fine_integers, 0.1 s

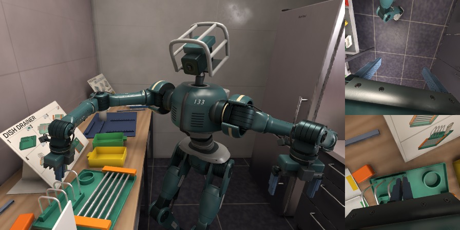R 596 -259 106, 10 -18 -98, -86 -50 0, 5. L 197 460 172, 0 0 -100, -57 82 0, 110. Base. Camera 818 452 604, -74 -57 -35, -62 79 3
59623,-25912,10623,26204,-15025,2766,516,19679,45968,17181,9379,-29958,63,11000,0,0,0

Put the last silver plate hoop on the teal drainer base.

59786,-25946,9796,26211,-15031,2800,0,19673,45974,17199,9381,-29963,63,11000,-9,-5,-1
